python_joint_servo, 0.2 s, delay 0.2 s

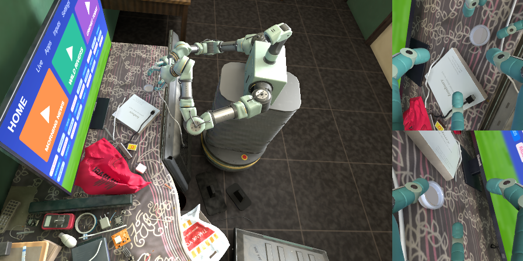R joints 54 20 -46 96 -136 50 -136, 640 60 89, 55 80 -26, 79 -38 49, 84, tips 0 -50 147, 43 25 147, -43 25 147. L joints 77 32 -44 111 103 -130 153, 598 159 182, 65 -17 -74, -55 -78 -30, 83, tips 0 50 146, 42 -24 147, -43 -25 147. Torso joints 163. Camera 372 998 1180, -2 -50 -87, -98 -14 11
right.servo_j([0.942, 0.342, -0.809, 1.669, -2.367, 0.870, -2.380])
right.gripper.move(0.084)
right.move_thumb(0.000, -0.050, 0.147)
right.move_index(0.043, 0.025, 0.147)
right.move_middle(-0.043, 0.025, 0.147)
left.servo_j([1.346, 0.564, -0.761, 1.932, 1.803, -2.261, 2.665])
left.gripper.move(0.083)
left.move_thumb(0.000, 0.050, 0.146)
left.move_index(0.042, -0.024, 0.147)
left.move_middle(-0.043, -0.025, 0.147)
torso.move(0.163)

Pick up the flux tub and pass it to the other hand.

right.servo_j([0.936, 0.318, -0.818, 1.629, -2.363, 0.845, -2.397])
left.servo_j([1.345, 0.563, -0.761, 1.931, 1.801, -2.261, 2.665])
left.gripper.move(0.082)
left.move_thumb(0.000, 0.050, 0.147)
left.move_index(0.042, -0.025, 0.147)
